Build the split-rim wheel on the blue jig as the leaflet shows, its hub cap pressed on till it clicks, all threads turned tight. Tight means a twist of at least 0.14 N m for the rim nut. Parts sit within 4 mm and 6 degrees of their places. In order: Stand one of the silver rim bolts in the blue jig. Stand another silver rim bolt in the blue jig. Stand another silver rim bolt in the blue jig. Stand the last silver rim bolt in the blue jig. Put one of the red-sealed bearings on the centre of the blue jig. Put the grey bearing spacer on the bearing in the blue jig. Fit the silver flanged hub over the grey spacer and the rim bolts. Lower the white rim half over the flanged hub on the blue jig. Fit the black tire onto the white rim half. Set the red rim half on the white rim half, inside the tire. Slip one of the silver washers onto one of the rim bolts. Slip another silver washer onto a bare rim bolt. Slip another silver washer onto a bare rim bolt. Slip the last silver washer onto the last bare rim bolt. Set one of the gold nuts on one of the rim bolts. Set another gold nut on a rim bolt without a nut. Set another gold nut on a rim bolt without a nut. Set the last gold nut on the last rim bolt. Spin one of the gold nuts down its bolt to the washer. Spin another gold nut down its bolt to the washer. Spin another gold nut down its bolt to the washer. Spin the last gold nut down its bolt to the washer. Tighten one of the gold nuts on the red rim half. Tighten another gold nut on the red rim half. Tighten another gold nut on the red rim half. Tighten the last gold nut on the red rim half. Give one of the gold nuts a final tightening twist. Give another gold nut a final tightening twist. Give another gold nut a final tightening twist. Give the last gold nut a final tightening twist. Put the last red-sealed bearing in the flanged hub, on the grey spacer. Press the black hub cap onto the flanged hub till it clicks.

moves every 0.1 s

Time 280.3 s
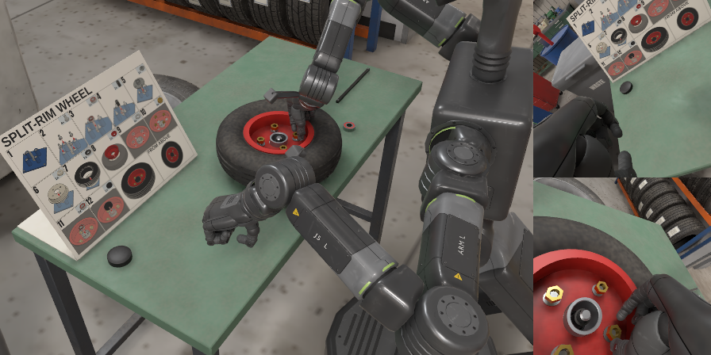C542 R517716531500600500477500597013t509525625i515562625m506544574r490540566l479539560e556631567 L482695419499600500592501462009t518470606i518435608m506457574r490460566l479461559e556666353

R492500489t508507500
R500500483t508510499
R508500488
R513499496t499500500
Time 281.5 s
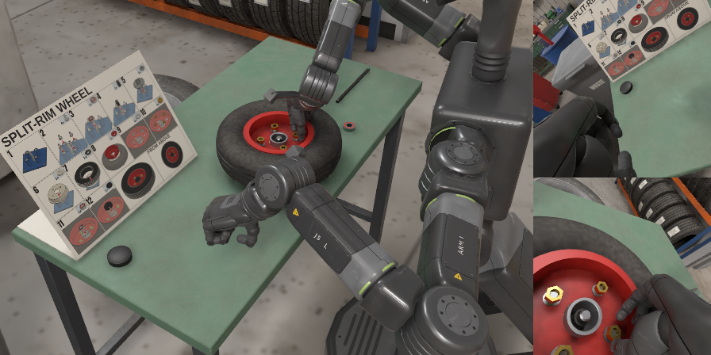C542 R516716531500600500477500597014t508524625i516562626m506544574r490540566l479539560e555632567 L482695419499600500592501462009t518470606i518435608m506457574r490460566l479461559e556666353

R492500488t509507499
R500500483t509509499
R508500488t504506499
R513499497t499500500
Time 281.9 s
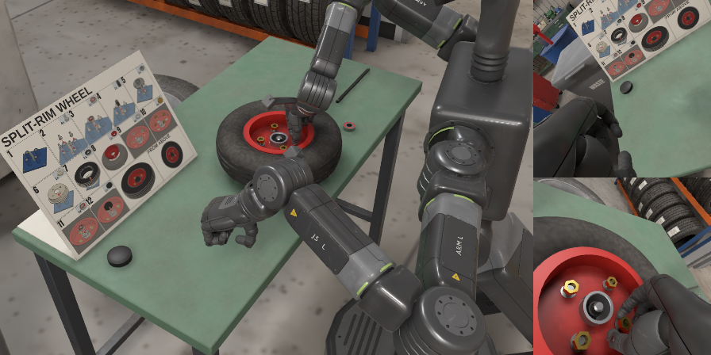C542 R516717526499600500478500597007t518533624i516566626m506544574r490540566l479539560e553633563 L482696419500600500592500462009t518470606i518435608m506457574r490460566l479461559e556666353

R516499503
R515500505i499495499
R508500512t499499500
R500499518i500494498
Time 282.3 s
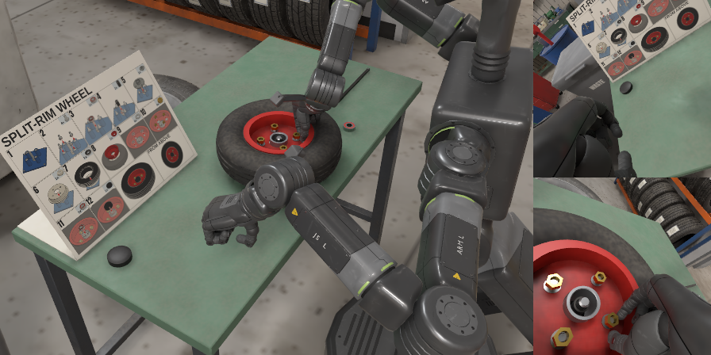C542 R520717529500600500477500597007t516531624i515564626m506544574r490540566l479539560e555632566 L482695419500600500592501461009t518470606i518435608m506457574r490460566l479461559e556666353

R493499514i500498499
R489500505i500501500
R487500500
R487500496t505504500
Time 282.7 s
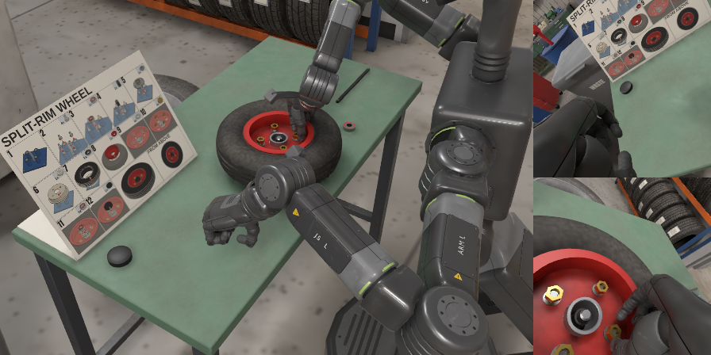C542 R516717531500600500477500597014t509525625i515563625m506544574r490540566l479539560e555632568 L483695419499600500592501462009t518470606i518435608m506457574r490460566l479461559e556666353

R492500489t508507500
R499500483t508509499
R508500488
R513499497t499500500
